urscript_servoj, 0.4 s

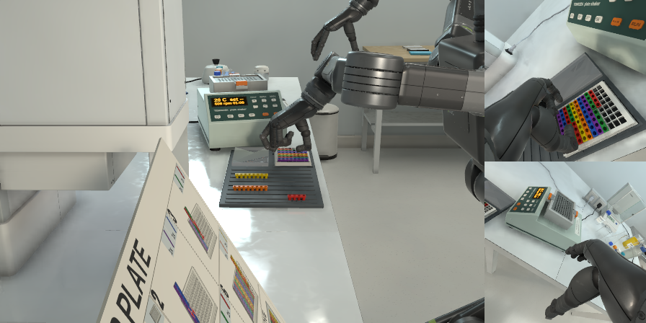R joints 41 131 -8 130 117 -56 31, 344 -343 1059, 0 0 -100, 100 0 0, 96, tips 15 -12 123, 21 106 124, 4 106 125, -13 107 122, -28 104 102. L joints 109 22 -98 112 60 -83 93, 495 12 879, 0 0 -100, -100 0 0, 27, tips 16 -17 107, 16 -76 107, 6 -43 74, -10 -40 66, -22 -39 59. Torso joints 186. Base. Camera 538 1297 1280, 5 -95 -31, -100 -4 -1
servoj([0.7194, 2.2853, -0.1326, 2.2774, 2.0468, -0.9725, 0.5395]) # right
rq_move(0) # right
set_thumb([0.015, -0.012, 0.123]) # right
set_index([0.021, 0.106, 0.124]) # right
set_middle([0.004, 0.106, 0.125]) # right
set_ring([-0.013, 0.107, 0.122]) # right
set_little([-0.028, 0.104, 0.102]) # right
servoj([1.9024, 0.3904, -1.7047, 1.9531, 1.0398, -1.4555, 1.6295]) # left
rq_move(182) # left
set_thumb([0.016, -0.017, 0.107]) # left
set_index([0.016, -0.076, 0.107]) # left
set_middle([0.006, -0.043, 0.074]) # left
set_ring([-0.010, -0.040, 0.066]) # left
set_little([-0.022, -0.039, 0.059]) # left
set_torso([0.186])
set_base([0.000, 0.000, 0.0000])

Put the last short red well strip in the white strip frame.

servoj([0.7221, 2.2842, -0.1360, 2.2759, 2.0463, -0.9735, 0.5365]) # right
servoj([1.9286, 0.7274, -1.7446, 2.1268, 1.0253, -1.3606, 1.4855]) # left
rq_move(181) # left
set_index([0.017, -0.077, 0.107]) # left
set_ring([-0.010, -0.040, 0.065]) # left
set_little([-0.021, -0.039, 0.059]) # left
set_base([0.000, 0.000, -0.0003])
